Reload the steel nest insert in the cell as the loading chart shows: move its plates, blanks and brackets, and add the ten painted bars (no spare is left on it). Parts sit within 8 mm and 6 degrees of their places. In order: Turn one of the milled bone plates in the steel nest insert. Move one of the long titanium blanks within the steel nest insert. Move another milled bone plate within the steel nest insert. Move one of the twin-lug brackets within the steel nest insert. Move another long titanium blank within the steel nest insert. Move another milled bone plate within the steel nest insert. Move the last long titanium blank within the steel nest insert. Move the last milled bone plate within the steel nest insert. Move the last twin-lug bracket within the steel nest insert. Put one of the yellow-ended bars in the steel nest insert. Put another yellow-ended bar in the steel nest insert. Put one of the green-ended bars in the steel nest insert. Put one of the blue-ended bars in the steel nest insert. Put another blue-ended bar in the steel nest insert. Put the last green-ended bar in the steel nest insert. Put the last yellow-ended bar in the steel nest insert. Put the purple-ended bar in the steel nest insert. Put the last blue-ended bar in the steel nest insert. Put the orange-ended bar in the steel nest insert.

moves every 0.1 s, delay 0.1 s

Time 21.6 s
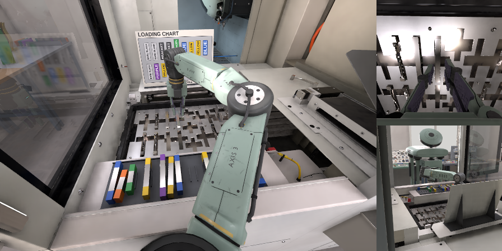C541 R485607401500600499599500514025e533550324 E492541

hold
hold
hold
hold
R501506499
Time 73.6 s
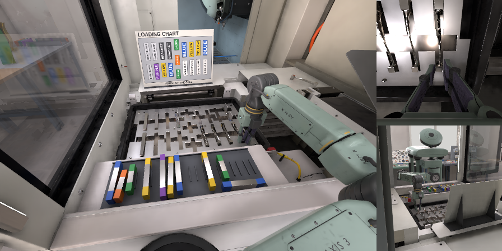C541 R557614362500600500599500512025e581564275 E492541

hold
R500498500
R500490501
R499481505
R498476517
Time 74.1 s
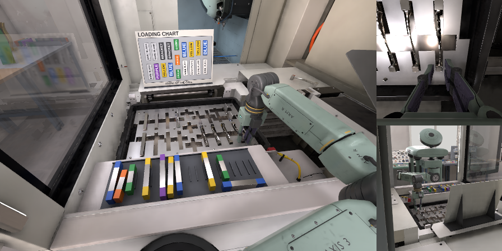C541 R557611363500600501599500512025e580562276 E492541

R496477530
R494481541499499500500
R493487546
R493491550
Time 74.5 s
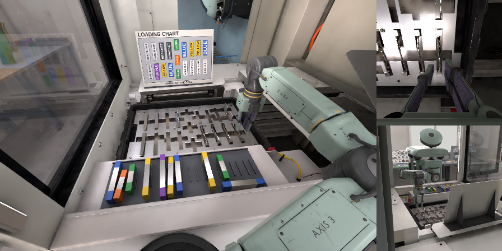C541 R555601379499600499599501513025e572557292 E492541

R493496550
R493501547501499499500
R495506540
R497509528
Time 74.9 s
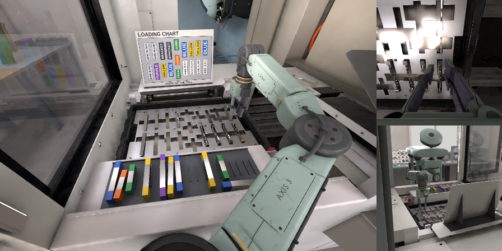C541 R552601396499600499599501514025e558557310 E492541

R498510517
R500507508
R501503502
hold
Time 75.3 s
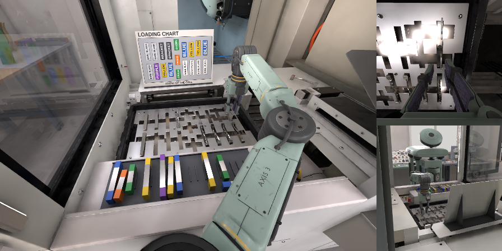C541 R552604403500600500599500514025e554559314 E492541

hold
R502504501
R503509502
R502515502
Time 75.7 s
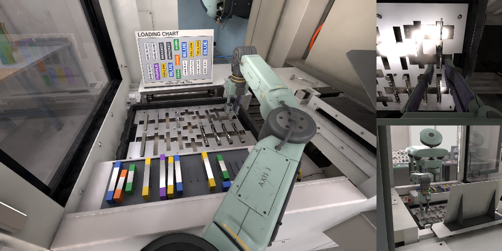C541 R553606403500600500599500514025e554560314 E492541

R500518501
R500517500
R501513500
hold
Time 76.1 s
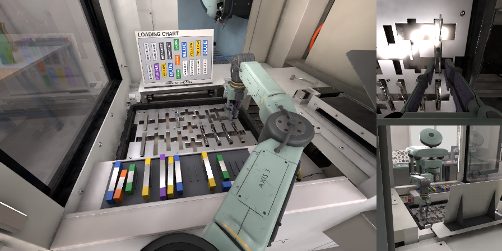C541 R552612403500600500599500514025e555563314 E492541

R500502500
hold
hold
R500500499500501500476
hold
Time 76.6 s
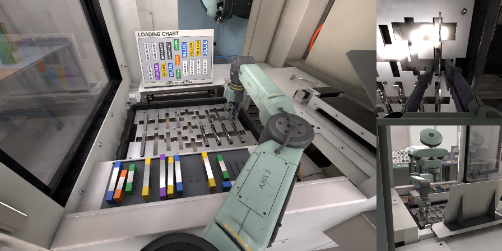C541 R553613403500600500599500514025e556563314 E492541

hold
hold
hold
hold
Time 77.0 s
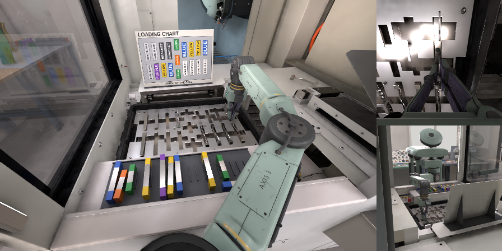C541 R553613403500600500599500513003e556563313 E492541

hold
hold
R500500501
R500500501500499500500
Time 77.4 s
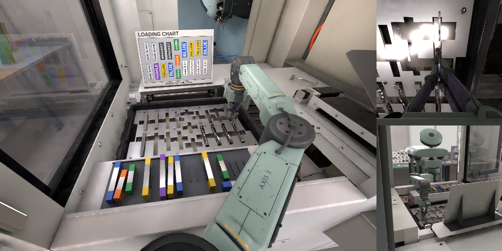C541 R553613403500600500599500513003e556563314 E492541

hold
hold
R499499501
R499497501
R499495501
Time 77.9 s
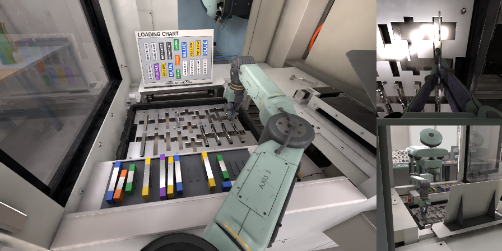C541 R553613403500600500599500514003e555563314 E492541

R500495501
hold
R500498501
hold
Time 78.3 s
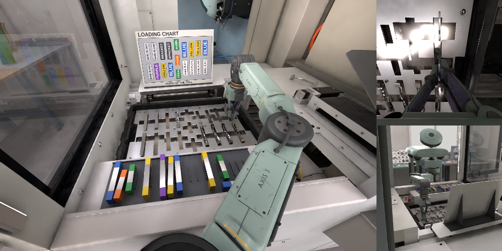C541 R553612403500600499599500514003e555563314 E492541

hold
R499493501
R498483500
R487476498
R469475495
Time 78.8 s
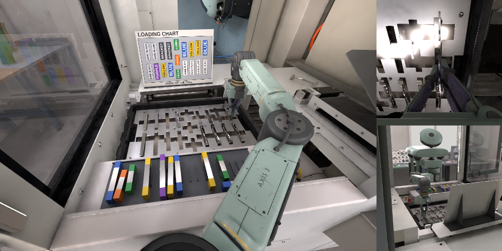C541 R550606403500600500599500514003e554560314 E492541

R455479492
R449483491
R447486490
R444487490e492496505
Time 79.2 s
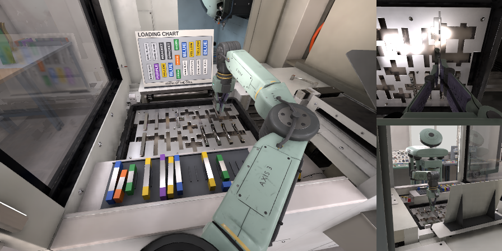C541 R530598399501600500599499514003e553555314 E492541

R443490490
R445493490
R443495490
R444497490
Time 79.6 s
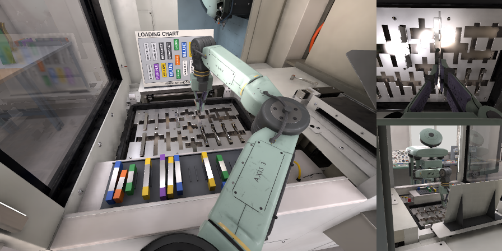C541 R506595395501600500599499514003e548553317 E492541

R443501490
R445505490
R449513491
R456522492
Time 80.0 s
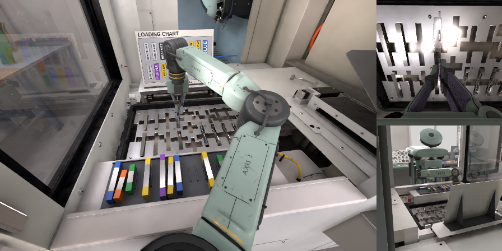C541 R483597391501600500599499514003e539553323 E492541

R468526495
R484525497
R495517499
hold
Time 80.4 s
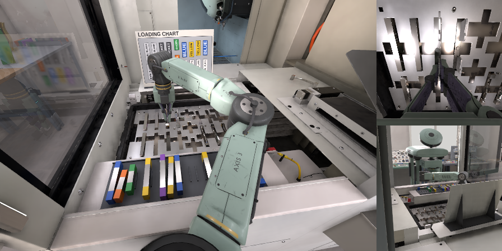C541 R474607389501600500599500514003e537557325 E492541

R501500500
hold
R500500500
R500501500
R500502500
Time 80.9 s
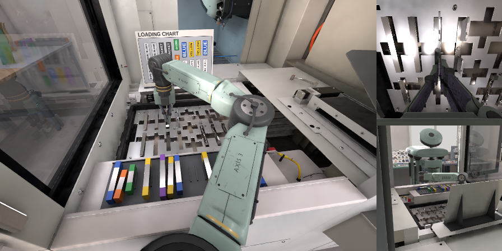C541 R474608389500600500599500514003e537558325 E492541

R500503501
R500504501
R500505500
R500505499
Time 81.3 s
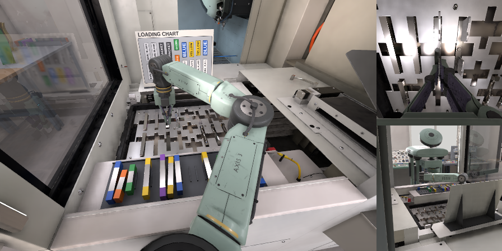C541 R474609389500600500599500514003e537559325 E492541

R500505500
R500505500
R500505500
R500505500
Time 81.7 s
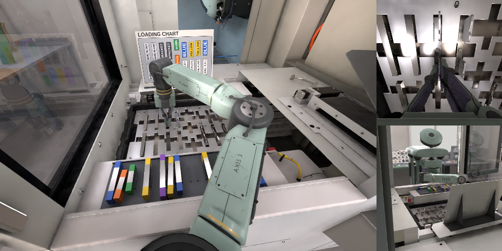C541 R474612389500600500599500514003e537560325 E492541

R500504500
hold
hold
R500501500500499500518
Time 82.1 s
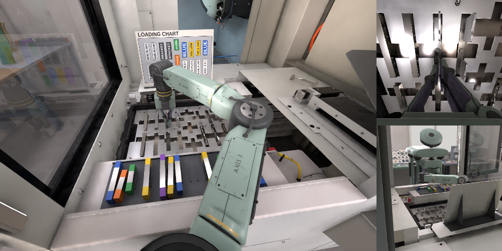C541 R474613389500600500599500514003e537560326 E492541

hold
hold
hold
hold
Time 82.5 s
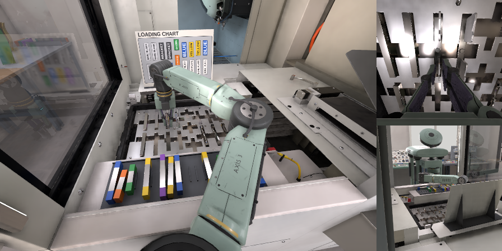C541 R474613389500600500599500515023e537560326 E492541

hold
R500498500
R500490500
R500479499
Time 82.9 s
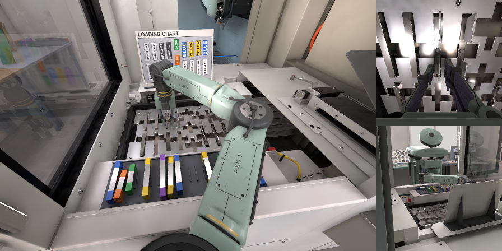C541 R474613389500600500599500515024e537560325 E492541

R500466498
R500458494
R500457481
R499462468
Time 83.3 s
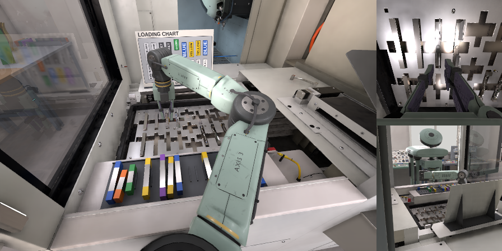C541 R474598387500600500599500514024e537552323 E492541

R498468458
R498475454e519488483
R499480451e520490482
R499482449e519490482
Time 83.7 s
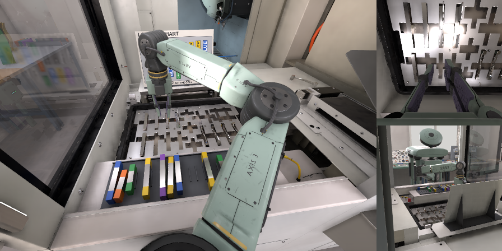C541 R473584367500600501599500515024e545545316 E492541

R498485448499501500500
R498487447
R498489448
R498490447
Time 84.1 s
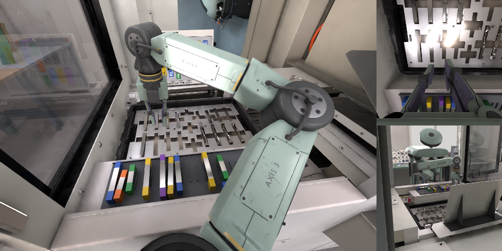C541 R473579348500600501599499514024e552540308 E492541

R498492447
R498494447
R498496446
R498498447
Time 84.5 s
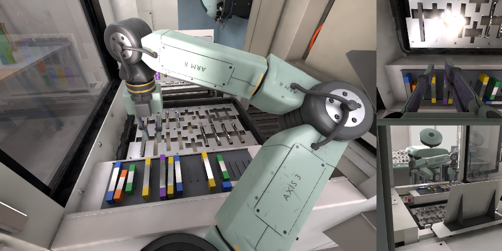C541 R472576325500600501599499514024e557536300 E492541

R498502450e507498490
R498508457
R498515474
R499517490
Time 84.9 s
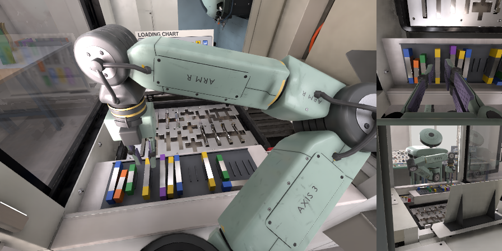C541 R471577306500600501599499514024e559535297 E492541

R500511499
hold
hold
R500501500
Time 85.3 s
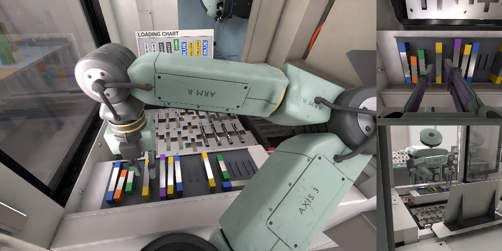C541 R471581305500600500599500514024e560537297 E492541

R499507500
R499513500
R500514500
R500510500
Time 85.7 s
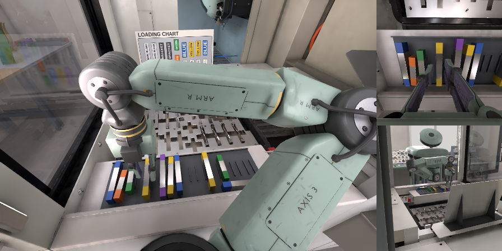C541 R471585305500600500599500514024e560538297 E492541

R500505500
hold
hold
R500500500500500500476
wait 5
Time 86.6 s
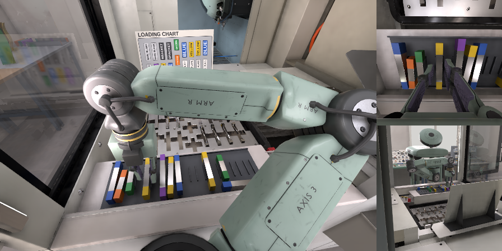C541 R471587305500600500599500514023e560538298 E492541

hold
hold
hold
hold
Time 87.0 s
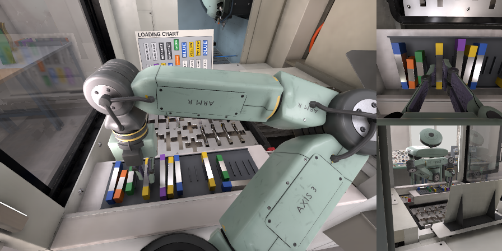C541 R471587305500600500599500514014e560538298 E492541

R500499500
R500491500
R500481502
R501472511
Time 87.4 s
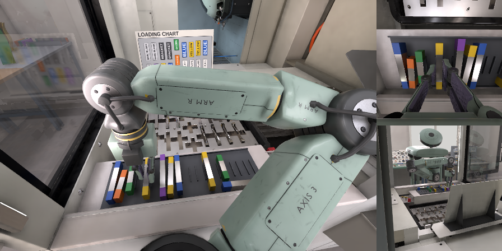C541 R471584305500600500599500514014e560537297 E492541

R502467523
R504475537
R505487547
R505500552
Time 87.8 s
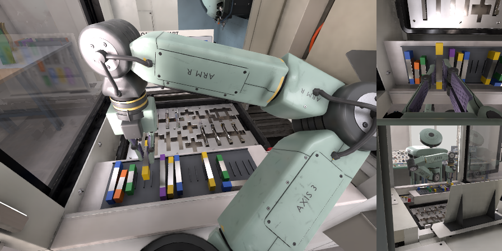C541 R472573317500600499599500514014e557536299 E492541

R505508553e494513516
R505515552
R505520550
R505525547
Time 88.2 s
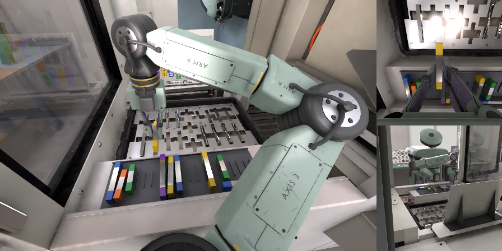C541 R474577339500600499599500514014e554541306 E492541

R504530544
R504535540
R503540536
R502543528
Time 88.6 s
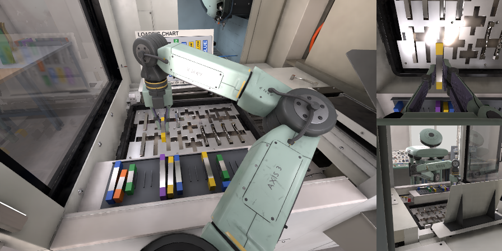C541 R476590357500600499599500514014e552549312 E492541

R501542518
R501534509
R500524503
R499512500
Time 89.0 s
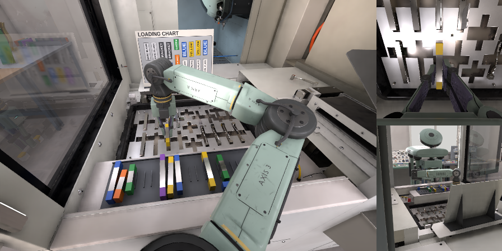C541 R477606364500600500599500514014e552556315 E492541

hold
R500500499
hold
R500500500
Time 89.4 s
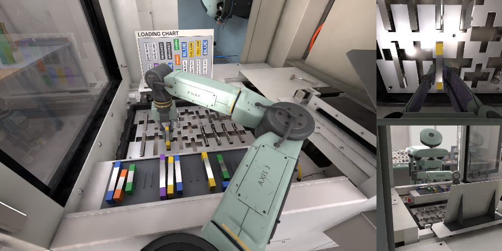C541 R477608364500600500599500514014e552556315 E492541

R500501500
R500502500
R500503500
R500505500
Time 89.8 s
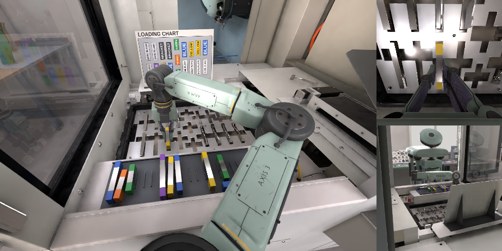C541 R477609364500600500599500514014e552557315 E492541

R500505500
R500505500
R500505500
R500505500
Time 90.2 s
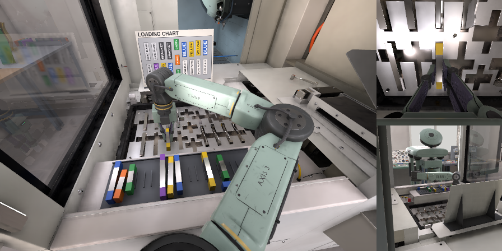C541 R477612364500600500599500514014e553558315 E492541

R500505500
R500504500
hold
hold
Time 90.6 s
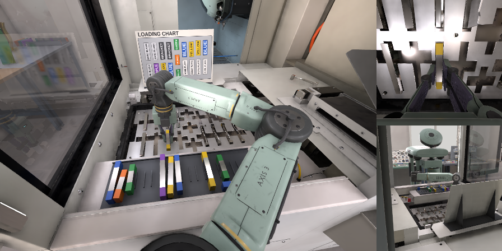C541 R477614364500600500599500514014e553559315 E492541

R500501500500500500515
R500501500500500500510
hold
hold
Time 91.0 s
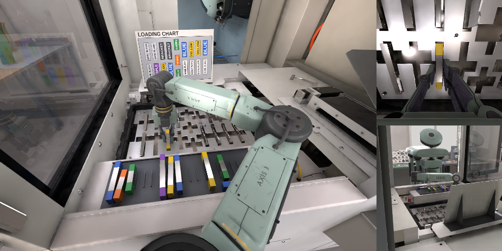C541 R477614364500600500599500514024e553559315 E492541

R500499500
R500491500
R501482499
R505472493e504490494
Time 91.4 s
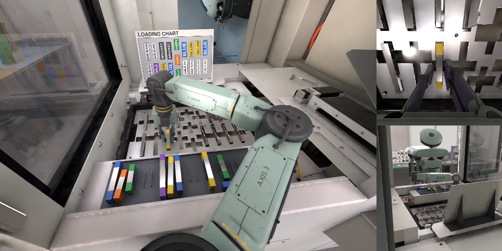C541 R477610364500600500599500514024e552557315 E492541

R509465487
R514463479
R518465472
R522469466
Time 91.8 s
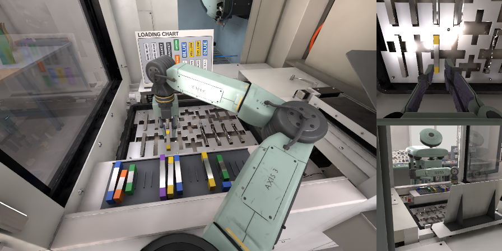C541 R481597357500600501599500514024e558551308 E492541

R524473464
R525476463
R526479462
R527482461
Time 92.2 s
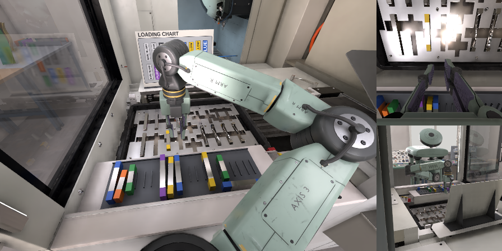C541 R493585340500600501599500514024e568547294 E492541

R528483459e521490454
R527486459e519490451
R527490459
R526495461e517505456
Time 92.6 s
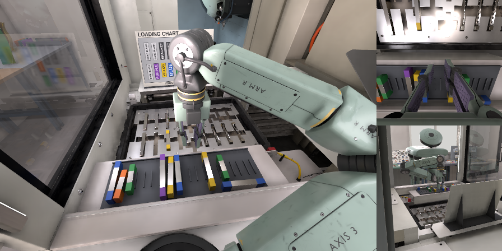C541 R503579324500600501599500514024e576545274 E492541

R524500465e513500451
R517506474e508500461
R509510485e505504479
R504508494
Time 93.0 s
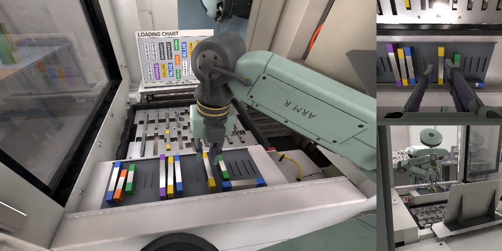C541 R512579312500600501599500514024e580547259 E492541

hold
hold
R500501500
R500502500
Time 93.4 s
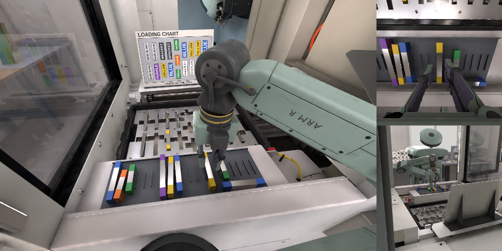C541 R512581311500600500599500514024e581547258 E492541

R500507500
R500512500
R500514500
R500510500
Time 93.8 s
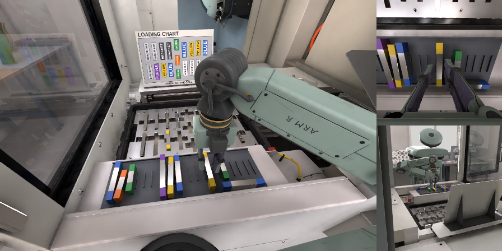C541 R512586311500600500599500514024e581549258 E492541

R500505500
hold
hold
hold
R500500500500500500476
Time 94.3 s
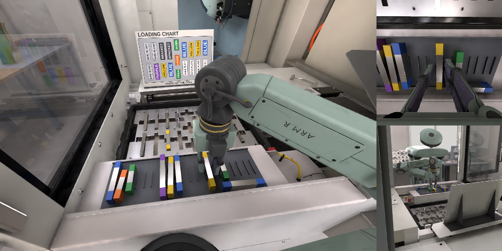C541 R512587311500600500599500514024e582550258 E492541

hold
hold
hold
hold
